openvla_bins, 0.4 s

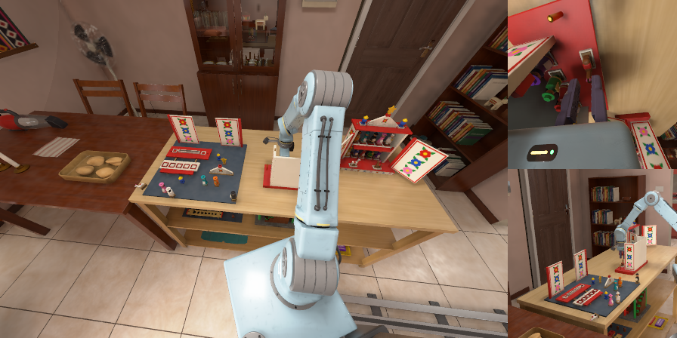R 146 -59 862, 0 65 76, 11 -75 65, 19. Base. Head -19 49. Camera 710, 0 -65 -76

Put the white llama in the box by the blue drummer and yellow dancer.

129 110 137 130 128 130 66 128 128 128 128 128
